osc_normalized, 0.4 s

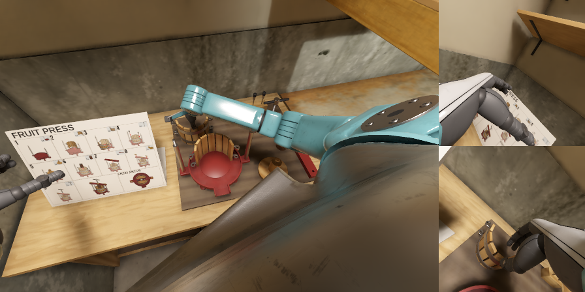R 535 -281 158, -1 0 -100, 90 -44 0, 30, tips 15 25 125, 21 69 125, 4 69 125. L 432 120 400, 55 -77 -32, -81 -59 1, 96, tips 15 12 123, 21 -106 124, 4 -106 125. Base. Head -39 55. Camera 82 -46 711, 44 -36 -82, -63 -77 0

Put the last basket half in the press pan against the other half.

[0.000, -0.001, -0.047, 0.000, 0.000, 0.000, 0.38, 0.000, 0.000, 0.000, 0.000, 0.000, 0.000, 0.000, 0.000, 0.000, 0.000, 0.000, 0.000, 0.000, 0.000, 0.000, -1.00, 0.000, 0.000, 0.000, 0.000, 0.000, 0.000, 0.000, 0.000, 0.000, 0.000, 0.000, 0.000, 0.000, 0.000]
